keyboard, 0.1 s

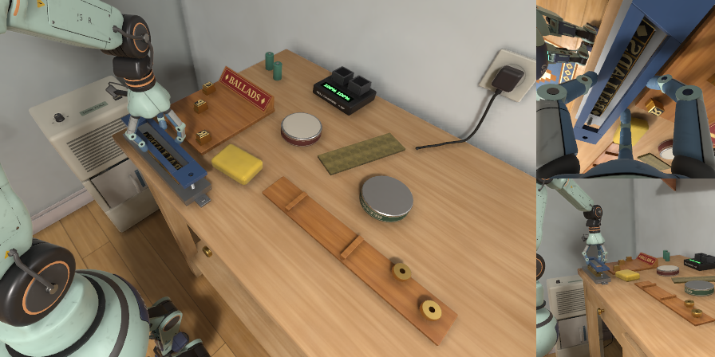R -262 517 553, 2 100 1, 73 -2 69, 72, tips 0 -51 147, 34 21 146, -35 20 146. Base. Camera 1577, 0 78 63, 100 0 0

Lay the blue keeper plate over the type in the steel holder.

> f1 x15 index 1 -1 0 middle -2 -1 0
